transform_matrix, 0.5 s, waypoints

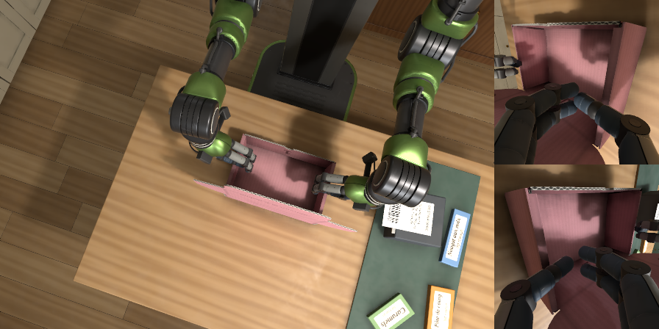R 539 -91 105, 5 67 -74, -5 75 66, 6, tips 0 -12 146, 12 11 146, -12 11 147. L 539 96 106, 5 -67 -74, 5 74 -67, 0, tips 0 6 143, 12 -6 144, -12 -6 144. Base. Camera 693 -31 933, -18 -6 -98, -31 95 0
right matrix: -0.997 -0.051 0.051 0.539 -0.004 0.746 0.666 -0.091 -0.072 0.664 -0.744 0.105; gripper: 0.006; thumb: 0.000 -0.012 0.146; index: 0.012 0.011 0.146; middle: -0.012 0.011 0.147
left matrix: -0.998 0.048 0.049 0.539 0.003 0.742 -0.670 0.096 -0.069 -0.668 -0.741 0.106; gripper: 0.000; thumb: 0.000 0.006 0.143; index: 0.012 -0.006 0.144; middle: -0.012 -0.006 0.144
base: 0.000 0.000 0.000

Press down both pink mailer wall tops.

right matrix: -0.998 -0.039 0.054 0.538 0.001 0.798 0.602 -0.092 -0.067 0.601 -0.796 0.082; thumb: 0.000 -0.013 0.146; middle: -0.012 0.011 0.146
left matrix: -0.997 0.042 0.059 0.538 -0.002 0.797 -0.604 0.096 -0.073 -0.602 -0.795 0.081; gripper: 0.007; thumb: 0.000 0.014 0.146; index: 0.012 -0.011 0.146; middle: -0.012 -0.011 0.146
